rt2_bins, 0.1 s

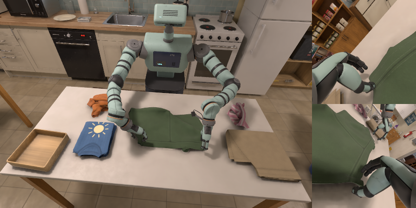R 653 -122 868, 0 0 -100, 11 99 0, 40, tips 13 13 104, 18 65 105, 4 66 105. L 655 221 865, 0 0 -100, -100 0 0, 36, tips 12 -15 104, 18 -63 105, 4 -64 105. Base. Camera 1145 -8 1610, -72 -4 -70, -8 100 2

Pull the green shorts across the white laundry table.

0 128 130 120 128 128 128 129 128 128 128 128 128 128 128 128 128 129 128 121 128 128 128 143 128 128 128 128 128 128 128 128 128 128 128 128
